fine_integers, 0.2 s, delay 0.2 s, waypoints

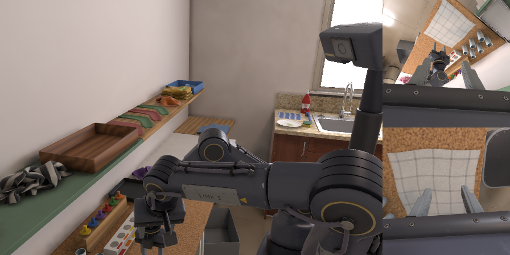R 538 -97 872, 0 0 -100, -100 0 0, 53. L 429 132 1196, 26 -35 -90, 88 47 7, 55. Base. Camera 208 669 1670, 23 -92 -33, -97 -25 1
53761,-9681,87211,22134,-22236,-39,5334,42925,13233,119580,14160,23159,-2382,5547,0,0,0

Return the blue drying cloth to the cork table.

53799,-9742,87178,22125,-22310,-99,5334,44618,14694,110580,17108,23071,-1544,5547,18,26,-3
